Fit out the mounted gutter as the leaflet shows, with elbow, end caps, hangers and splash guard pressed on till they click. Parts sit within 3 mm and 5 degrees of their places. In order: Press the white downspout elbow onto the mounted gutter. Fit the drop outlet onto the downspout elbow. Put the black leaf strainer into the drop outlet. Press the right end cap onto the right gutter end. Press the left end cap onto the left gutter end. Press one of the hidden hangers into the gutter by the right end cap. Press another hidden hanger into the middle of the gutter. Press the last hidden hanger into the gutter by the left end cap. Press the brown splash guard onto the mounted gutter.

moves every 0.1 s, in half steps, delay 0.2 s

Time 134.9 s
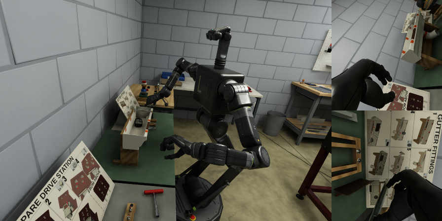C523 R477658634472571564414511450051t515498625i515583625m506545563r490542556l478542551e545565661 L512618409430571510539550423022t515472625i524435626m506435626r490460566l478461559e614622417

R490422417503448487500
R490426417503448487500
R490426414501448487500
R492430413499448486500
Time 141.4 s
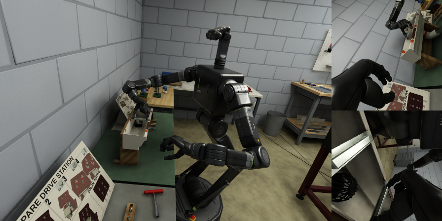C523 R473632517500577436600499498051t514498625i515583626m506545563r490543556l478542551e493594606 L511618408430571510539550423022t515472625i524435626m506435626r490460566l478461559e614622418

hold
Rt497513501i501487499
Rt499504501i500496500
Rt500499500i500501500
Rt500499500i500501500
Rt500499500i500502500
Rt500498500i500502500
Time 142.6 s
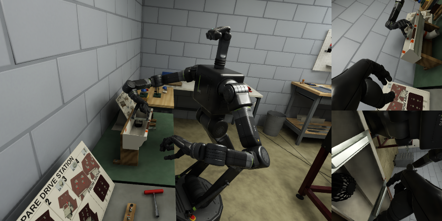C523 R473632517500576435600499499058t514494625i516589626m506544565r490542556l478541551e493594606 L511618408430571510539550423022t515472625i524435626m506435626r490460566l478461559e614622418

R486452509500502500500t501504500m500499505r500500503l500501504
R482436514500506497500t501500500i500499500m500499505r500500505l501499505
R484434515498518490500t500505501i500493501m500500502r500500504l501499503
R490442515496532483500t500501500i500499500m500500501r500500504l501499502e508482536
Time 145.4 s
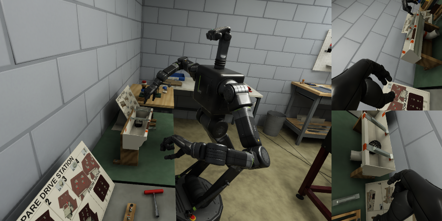C523 R480633589484597518434503425057t515498624i515595625m506543575r490540566l479539560e545562661 L512618408430571510539550423022t515472625i524435626m506435626r490460566l478461559e614622417

R509602502521554513500
R508604488519552514500
R507608477517552515500
R506602468515548516500
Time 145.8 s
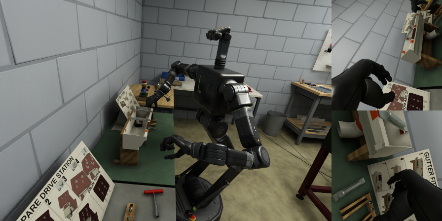C523 R483654592489592538411508455057t515498624i515595625m506543575r490540566l479539560e533573656 L512618408430571510539550423022t515472625i524435626m506435626r490460566l478461559e614622417

R506582468512538513500
R506556476508526509500
R502528489503514505500
hold
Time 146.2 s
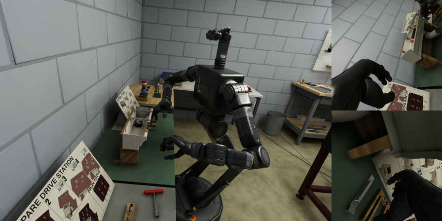C523 R485672587493587549401501485057t515498624i515595625m506543575r490540566l479539560e519597642 L511618408430571510539550423022t515472625i524435626m506435626r490460566l478461559e614622417

hold
hold
hold
hold
R497500500
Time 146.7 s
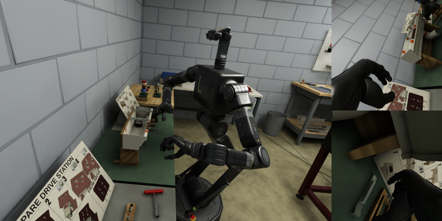C523 R485675586494587550401499488057t515498624i515595625m506543575r490540566l479539560e518601638 L511618408430571510539550423022t515472625i524435626m506435626r490460566l478461559e614622417

hold
R497500500
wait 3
R497514500
R494530498501500498500e493510486
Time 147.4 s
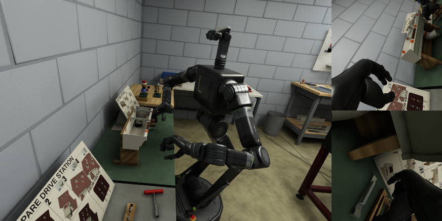C523 R485675586494587550401499488057t515498624i515595625m506543575r490540566l479539560e518601638 L511618408430571510539550423022t515472625i524435626m506435626r490460566l478461559e614622417

R491546498e492516482
R487550497
R487546497
R489534498
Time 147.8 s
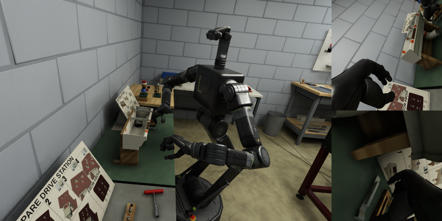C523 R484680586494586550401500488057t515498624i515595625m506543575r490540566l479539560e517603636 L512618408430571510539550423022t515472625i524435626m506435626r490460566l478461559e614622418

R492524501
R494514500
R497508500
hold
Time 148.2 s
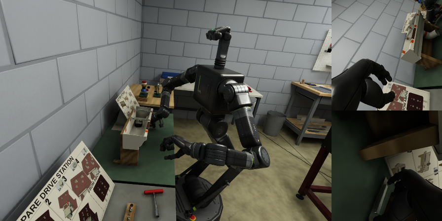C523 R481688585494586550401500488057t514498624i515595625m506543575r490540566l479539560e517607633 L511618408430571510539550423022t515472625i524435626m506435626r490460566l478461559e614622418

R502502501
Ri500496500
Ri500494500
hold
Ri501494500
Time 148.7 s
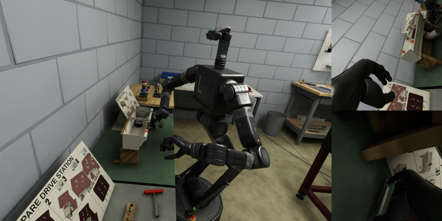C523 R481689585494586550401500488056t513498624i515595625m506543575r490540566l479539560e517607632 L512618408430571510539550423022t515472625i524435626m506435626r490460566l478461559e614622418

Ri501494500
Ri501494500
Ri500493500
Ri500493500
Rt501502500i500498500
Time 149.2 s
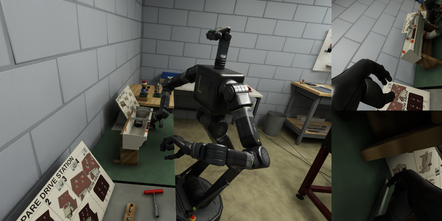C523 R481689585494586550401500488053t514497624i515587625m506543575r490540566l479539560e517608632 L512618408430571510539550423022t515472625i524435626m506435626r490460566l478461559e614622418

Rt501510501i501493500m500500499r500500499l500500499
Rt502517502i502487500m500500497r500500497l501500497
Rt501521501i502482499
Ri502482499m500500497r500500497l501501497
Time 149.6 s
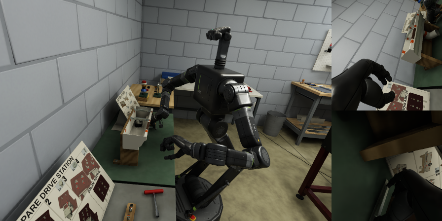C523 R481689585494586550401500488051t514498624i514585625m506543574r490540566l478539559e517608632 L512618408430571510539550423022t515472625i524435626m506435626r490460566l478461559e614622418

R500496503i502481498m500500497r500500497l501501497
R500488503m500500497
R499472502m500500497r500500497l500500498
R497460500m500500497r500500497l500500498
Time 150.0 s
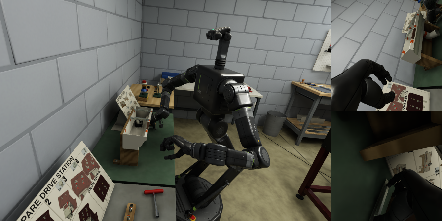C523 R481688585494586550401500488050t514499624i515585625m506544570r490540562l479540555e517607633 L512618408430571510539550423022t515472625i524435626m506435626r490460566l478461559e614622418

R498460499
R499470502m500500497r500501497l500501498
R499482502
Rm500500497
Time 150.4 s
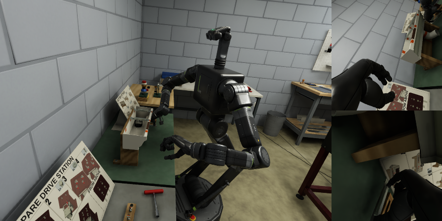C523 R481681585494586550401500488050t514499624i515584625m506544567r490540559l479540553e517605635 L511618408430571510539550423022t515472625i524435626m506435626r490460566l478461559e614622418

hold
R500500500m500501498r499501499l500501499
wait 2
Rt500519500m500501500r500502499
hold
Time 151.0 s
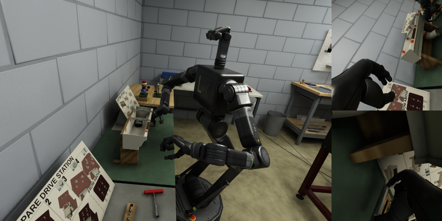C523 R481680585494586550401500488050t514499624i515584625m506545563r490542556l478542551e517604635 L511618408430571510539550423022t515472625i524435626m506435626r490460566l478461559e614622418

R502500501
hold
hold
hold
R496486507500494497500
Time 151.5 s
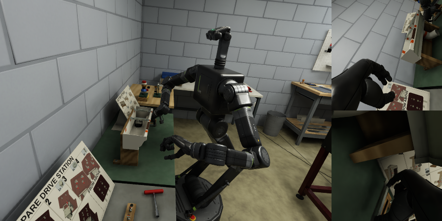C523 R481680585494586550401500488051t514499624i515584625m506545563r490543556l478542551e517604635 L511618408430571510539550423022t515472625i524435626m506435626r490460566l478461559e614622418

R495470517498488496500
R492444533495476493500
R490422545494466489500
R486404549491460486500
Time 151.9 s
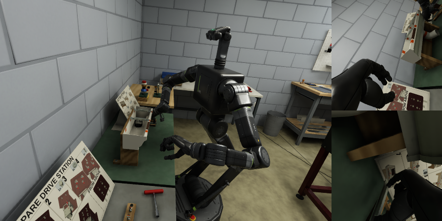C523 R481676587493587549402502482051t514499624i515584625m506545563r490543556l478542551e518601638 L511618408430571510539550423022t515472625i524435626m506435626r490460566l478461559e614622418

R487396545489456485500
R488394532488452487500
R490392518486450488500
R490394499484448491500
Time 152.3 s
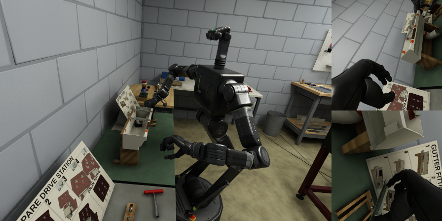C523 R478657596488591541412509454051t513499624i515584625m506545563r490543556l478542551e529579653 L511618409430571510539550423022t515472625i524435626m506435626r490460566l478461559e614622418

R490400481483448493500
R489406461483446495500
R489416445483446498500
R493430430483446501500
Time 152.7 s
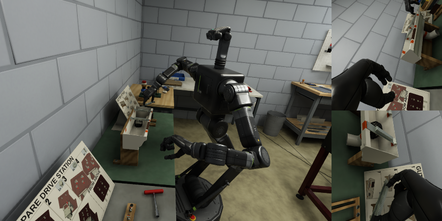C523 R476635594481595525435507424051t513499624i515584625m506545563r490543556l478542551e543563660 L512618408430571510539550423022t515472625i524435626m506435626r490460566l478461559e614622418

R495442415483446501500
R495452405485444502500
R497462401488446505500
R496468395486446507500e423534469
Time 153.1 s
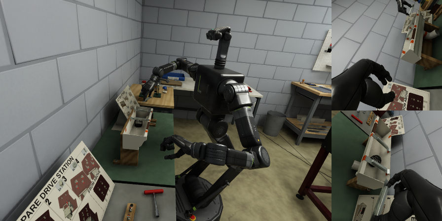C523 R475621578475597504469496405051t513499624i515584625m506545563r490543556l478542551e542563660 L512618408430571510539550423022t515472625i524435626m506435626r490460566l478461559e614622418

R496476393488444508500e417536459
R496482393489444509500e415538452
R496492393489446509500e414542440
R496496393491446511500
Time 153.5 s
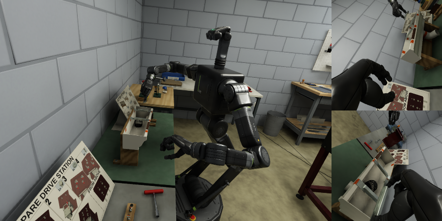C523 R474615556472595485508487401051t513499624i515584625m506545563r490543556l478542551e526571653 L511618408430571510539550423022t515472625i524435626m506435626r490460566l478461559e614622418

R496502395491446511500
R496506398491446511500
R496510398492444512500
R495514400494444513500e432530395
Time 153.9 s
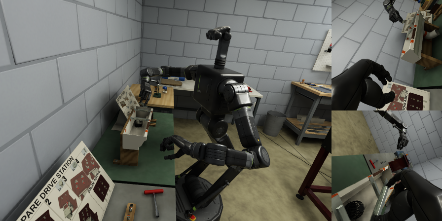C523 R474615533475591468546483413051t513499624i515584625m506545563r490543556l478542551e509580639 L511618408430571510539550423022t515472625i524435626m506435626r490460566l478461559e614622418

R494516404494446513500
R493518408495448512500
R494520410497446513500
R494522412498446511500
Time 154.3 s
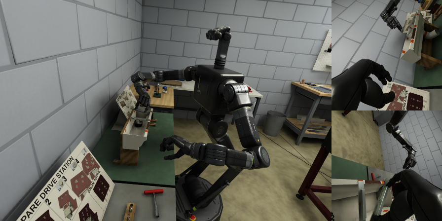C523 R473618512482588455578484439051t513499624i515584625m506545563r490543556l478542551e495587617 L511618408430571510539550423022t515472625i524435626m506435626r490460566l478461559e614622418

R495522415498444511500
R492524418499446513500
R492524424499450513500e491478365
R495518439499460510500
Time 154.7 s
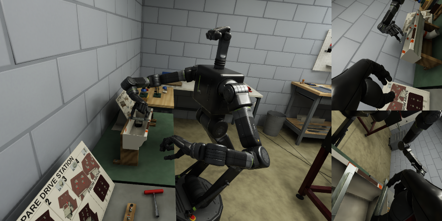C523 R473622495494586450595489470051t513499624i515584625m506545563r490543556l478542551e487590590 L511618408430571510539550423022t515472625i524435626m506435626r490460566l478461559e614622418

R497510460499472507500
R498506485500486503500
hold
hold
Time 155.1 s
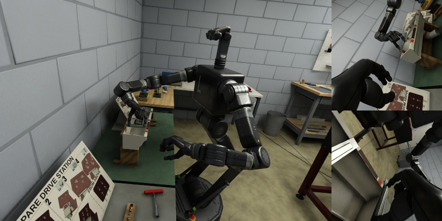C523 R472627481504586449600496501051t513499624i515584625m506545563r490543556l478542551e487586567 L511618408430571510539550423022t515472625i524435626m506435626r490460566l478461559e614622418

hold
Rt502520501
hold
hold
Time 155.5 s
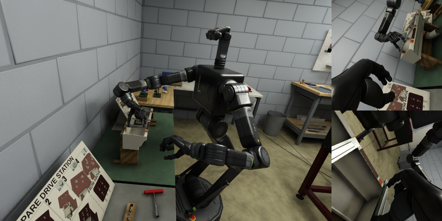C523 R472627481504586449600496501051t513499624i515584625m506545563r490543556l478542551e488586565 L511618408430571510539550423022t515472625i524435626m506435626r490460566l478461559e614622418

R503496503
hold
R503496503
hold
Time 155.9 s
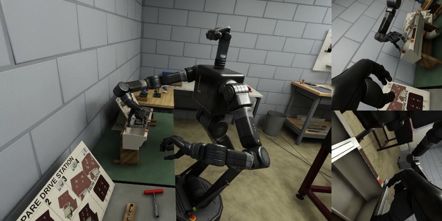C523 R472627481504586449600496501051t514499624i515584625m506545563r490543556l478542551e488585565 L511618408430571510539550423022t515472625i524435626m506435626r490460566l478461559e614622418

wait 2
R502506504500502503500
R500514506500504506500
R500520506500504506500
R502520504
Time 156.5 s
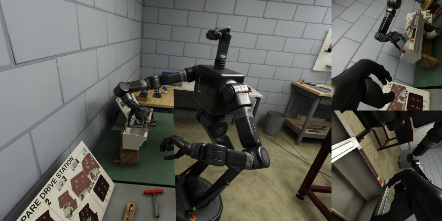C523 R472627481503586449600497500051t514499624i515584625m506545563r490543556l478542551e488586565 L511618408430571510539550423022t515472625i524435626m506435626r490460566l478461559e614622418

R503518503
R502514501500502500500
R500512500t500520501
R500512503500504500500
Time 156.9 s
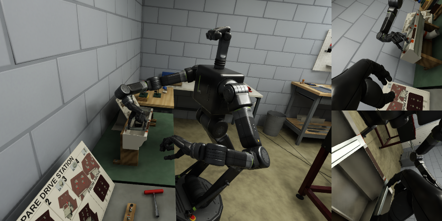C523 R472632482500586449600499499051t514499624i515584625m506545563r490543556l478542551e488588567 L511618408430571510539550423022t515472625i524435626m506435626r490460566l478461559e614622418

R500518503
R499522502500504497500
R500528500t505520501
R498532499503504497500
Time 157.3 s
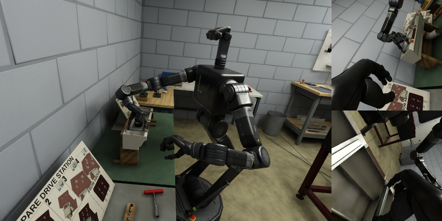C523 R472633482499586449600499497051t511499624i514584625m506545563r490543556l478542551e488589567 L512618408430571510539550423022t515472625i524435626m506435626r490460566l478461559e614622418

R498532499503502497500
R497532497503502497500
R497532497503502497500
R497530497504502495500
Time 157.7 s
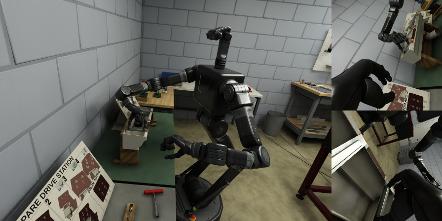C523 R472633482500585448600497495051t509499624i513584624m506545563r490543556l478542551e488590568 L512618409430571510539550423022t515472625i524435626m506435626r490460566l478461559e614622418

R498526496503500497500
R498520496504498498500
R498508496504494501500
R500498497503494505500
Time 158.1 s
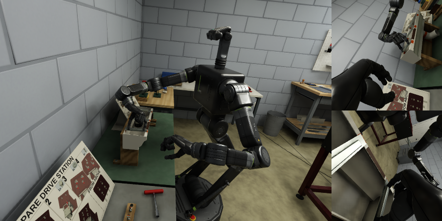C523 R472633482500585448600496494051t508499624i514584624m506545563r490543556l478542551e488590568 L512618409430571510539550423022t515472625i524435626m506435626r490460566l478461559e614622418

R500492497502494504500t505520501
R500490500500496503500e497486497
R500490503t499519501
hold
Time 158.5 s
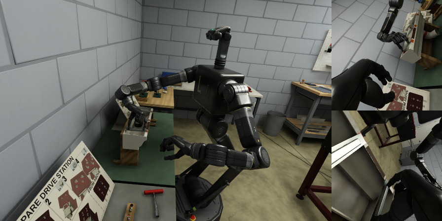C523 R472632481500586449600499498051t514499624i515584625m506545563r490543556l478542551e488589567 L511618408430571510539550423022t515472625i524435626m506435626r490460566l478461559e614622418

hold
Rt497519500
hold
Rt498509501i500490500
Rt501500500i500499500
Rt500499500i500501500
Rt501498500i500501500
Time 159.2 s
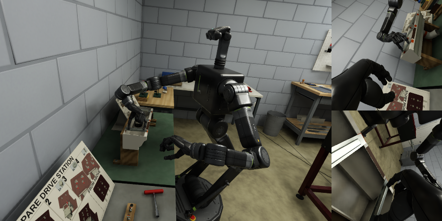C523 R472632481500586449600499498050t513500625i516585625m506545563r490543556l478542551e488588567 L511618408430571510539550423022t515472625i524435626m506435626r490460566l478461559e614622418

Rt500497500i500503500
Rt500496500i500503500
Ri500504500m500500501
Rt501500500i500508500m500499505r500499502l500499501
Rt501502500m500500506r500498506l501498505
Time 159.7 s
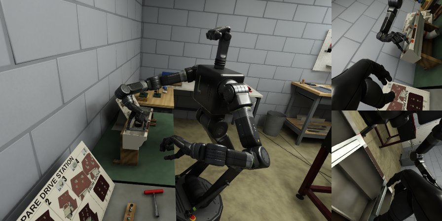C523 R472631481500586449600499498055t514496625i515588625m506545563r490543556l478542551e488588567 L511618408430571510539550423022t515472625i524435626m506435626r490460566l478461559e614622418

Rt501503500i500504500m500500506r500498504l500498504
R500494503m500500506r500498507l501498504
R499486504m500499505l500499505
R495468506r500499505
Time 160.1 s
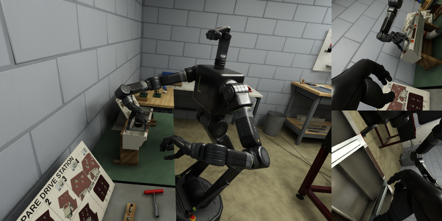C523 R472631481500586449600499498058t515497625i515595625m506545569r490541560l478540554e488588567 L511618408430571510539550423022t515472625i524435626m506435626r490460566l478461559e614622418

R491450511m500499502r500500502
R489446512r500500501
R492454512
R496472507
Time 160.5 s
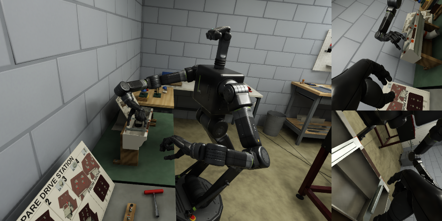C523 R470626482500586449600499498056t515498625i515595625m506544574r490540565l478539559e487585567 L511618408430571510539550423022t515472625i524435626m506435626r490460566l478461559e614622418

R499486504
hold
hold
hold
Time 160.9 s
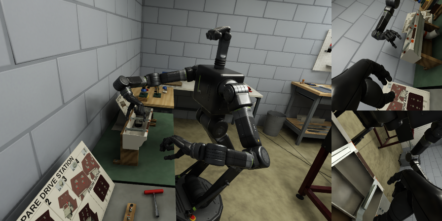C523 R469619484500586449600499498056t515498625i515595625m506543574r490540566l478539559e486582568 L511618408430571510539550423022t515472625i524435626m506435626r490460566l478461559e614622418

Rt500499500i500502500m500500504r500500501
Rt500496500i502505500m499502520r500499514l501499504
Rt500492499i504508500m498522542r498511540l501501526
Rt500491498i505508499m498555545r497539554l497524546
Ri504505499m499554530r496564541l492559540
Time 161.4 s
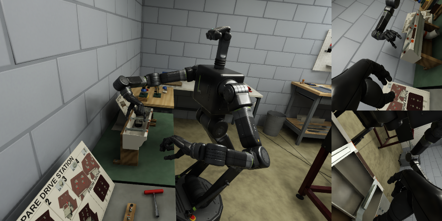C523 R469619483500586449600499498061t515495625i516599625m506543587r490538574l479538562e486582568 L511618408430571510539550423022t515472625i524435626m506435626r490460566l478461559e614622418

Rm500540509r499550518l492563517
Rm500519500r501527501l496539499
Rr501513498l500514495
Rr500509498l501506497
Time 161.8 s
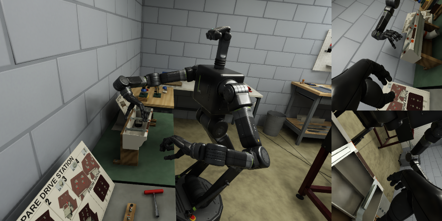C523 R469620483500586449600499498096t514488623i521606624m504600626r487597624l472595607e486582568 L511618408430571510539550423022t515472625i524435626m506435626r490460566l478461559e614622418

hold
Rl500503498
hold
hold
